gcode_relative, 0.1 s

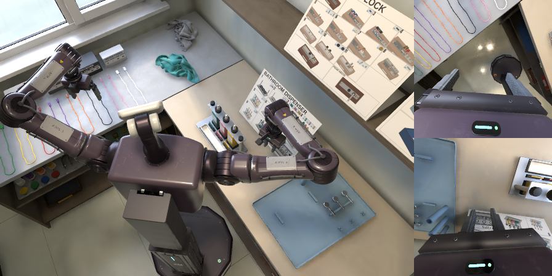R 333 -391 983, 0 0 -100, 60 80 0, 33. L 399 443 1180, 0 0 -100, 0 -100 0, 110. Base. Camera -359 -270 2190, 50 12 -86, 13 -99 -6

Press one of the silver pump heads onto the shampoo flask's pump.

T1 G91 G1 X-3.2 Y-4.1 Z-0.2 A-0.2 B0.3 C1.7 S32.8
